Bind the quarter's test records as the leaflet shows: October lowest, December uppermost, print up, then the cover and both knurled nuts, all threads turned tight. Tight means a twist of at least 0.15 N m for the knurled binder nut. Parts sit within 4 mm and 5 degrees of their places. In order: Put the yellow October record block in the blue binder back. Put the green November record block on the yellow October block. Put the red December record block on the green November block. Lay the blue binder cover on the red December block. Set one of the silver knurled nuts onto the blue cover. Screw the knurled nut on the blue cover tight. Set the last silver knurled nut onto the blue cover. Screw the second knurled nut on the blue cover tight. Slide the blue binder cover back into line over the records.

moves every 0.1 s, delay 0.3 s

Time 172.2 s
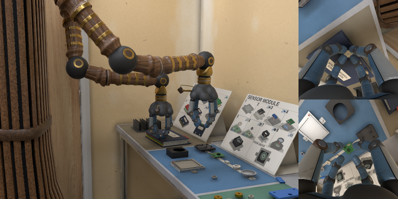C509 R557587657499600501591500542039t500470679i530500679m500529678r470500679e470513599 L511614705500600500412500452016t500517679i517499678m499481678r481500679e410526683

L499501502499544499500i473504482r532497480e498511534
L499501501499541499500i475506483m506530481r533496479
L498501500499531499500
L498501500499520499500
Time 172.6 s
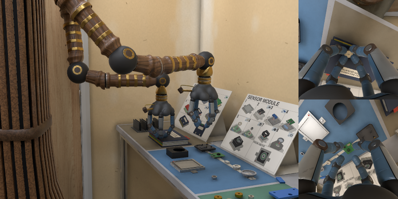C509 R557587657499600501591500542039t500470679i530500679m500529678r470500679e470513599 L511614706499600500401499516018t500518679i516497677m496481678r480502679e408533699

L499501500499515499500
L499501500499515499500t499476485i475507483m506531479
L498499501500496500500
Lt499476485i476507484m508531479r534495478
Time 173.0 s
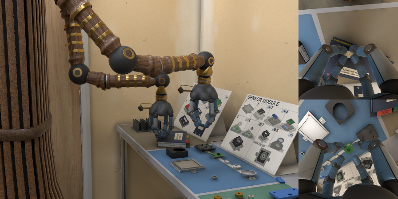C509 R557587657499600501591500542039t500470679i530500679m500529678r470500679e470513599 L511614706499600500413499550018t500518679i516498677m497481678r480502679e407536709

L499499499t499476485i474505483m504530480
Lt499476485i473504482r532498479
Lt499476485i473503482m501529480r532499479
Lt499485492i483502490m501519489r520500489
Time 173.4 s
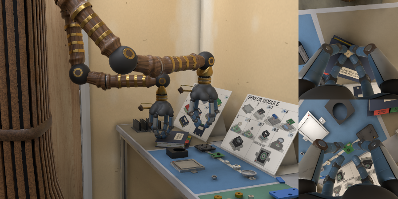C509 R557587657499600501591500542039t500470679i530500679m500529678r470500679e470513599 L511614706498600501413498550017t500518680i517501678m500481678r481500679e408536709

Lt500497499i497500499m500503499r504500499
Lt500501500i501500500m500499500r499500500
Lt500501500i501500500m500498500r499499500
Lt500502499i501500499m500498499r498499499
Lt500502499i502500499m500498499r498499499
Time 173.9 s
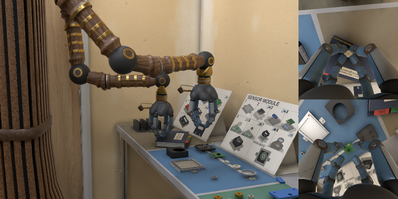C509 R557587657499600501591500542039t500470679i530500679m500529678r470500679e470513599 L511614706498600501414498550018t500519680i518501678m501481678r481500679e408536709

Lt500506499i506499500m500495500r495499499
Lt500505499m500496501r495500500
Lt500503499i504499501r497501500
hold
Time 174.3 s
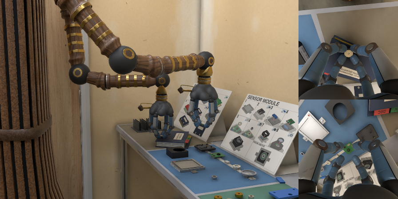C509 R557587657499600501591500542039t500470679i530500679m500529678r470500679e470513599 L511614706499600501414499551023t500522680i520501678m501479678r478500679e408536709

Lt500499500
hold
hold
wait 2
L498500500
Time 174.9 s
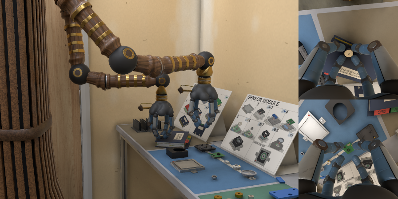C509 R557587657499600501591500542039t500470679i530500679m500529678r470500679e470513599 L511614706499600500414499551030t500525679i525500678m501475679r474500678e408536709

L497500500
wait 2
L498499500t500502500i502500500m500497500r498500500
L498498500m500496500
L498496500t500502500
L499494501m500499500
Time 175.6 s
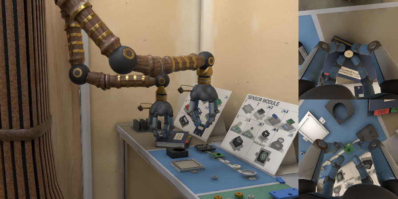C509 R557587657499600501591500542039t500470679i530500679m500529678r470500679e470513599 L511614706499600500414499551030t500525679i525500678m500475678r474500678e407536710

L499491504
L500488509e503499495
L502489519e505499497
L503491527e508499499
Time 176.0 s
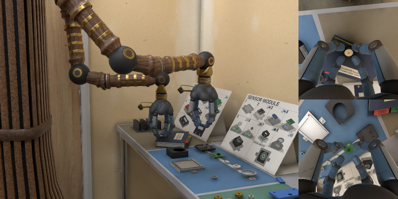C509 R557587657499600501591500542039t500470679i530500679m500529678r470500679e470513599 L511613706499600500414499551036t500528679i527500678m500472678r472500678e407536710

L505495535500499500500e510498501
L506498540e513498501
L506499538500499500500e514498500
L505500532e513498499
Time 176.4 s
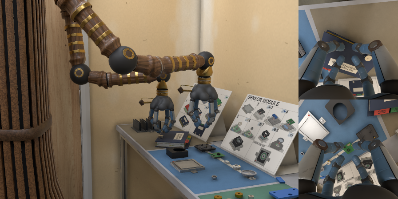C509 R557587657499600501591500542039t500470679i530500679m500529678r470500679e470513599 L512608713499600500414499551036t500528679i527500678m500472678r472500678e408536711

L503499523e510498498
L501499515501499499500e507498498
hold
hold
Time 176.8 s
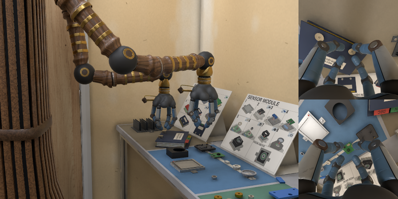C509 R557587657499600501591500542039t500470679i530500679m500529678r470500679e470513599 L516608730498600500413499550036t500528679i527500678m500472678r472500678e413536712

L498500500
hold
hold
L499501500
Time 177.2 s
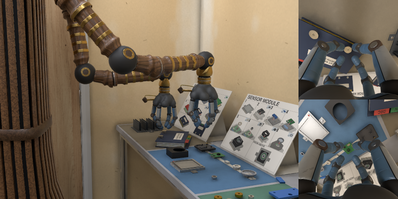C509 R557587657499600501591500542039t500470679i530500679m500529678r470500679e470513599 L516608733499600500413499549036t500528679i527500678m500472678r472500678e414535712

L499503500
L499506500
L499508500
L499509499
L499509499
